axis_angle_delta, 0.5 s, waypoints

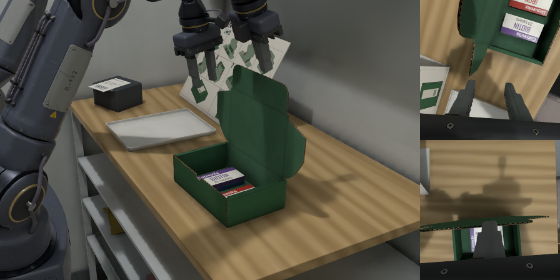R 611 -124 1102, 34 2 -94, 7 -100 0, 0. L 559 58 1027, 15 -6 -99, -95 -27 -13, 42. Base. Camera 17 -1002 1411, 42 80 -42, 89 -46 0

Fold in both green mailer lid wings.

right position: 0.0 0.0 0.0; gripper: 0.0
left position: 4.1 0.6 -0.4; rotation: 0.12 0.01 -0.99 12.2
base: 0.0 0.0 0.0
